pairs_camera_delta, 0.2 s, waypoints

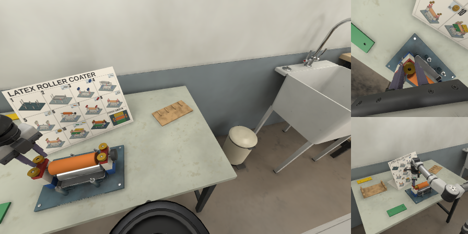R -475 143 480, 0 71 71, 32 -67 67, 28. Base. Head -15 45. Camera 579, 0 -71 -71

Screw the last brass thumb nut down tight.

position x=+0 y=+1 z=+1 rotation rx=+0.0 ry=+20.8 rz=+20.9 grip=+15 | base forward=+0 left=+0 turn_left=+0.0
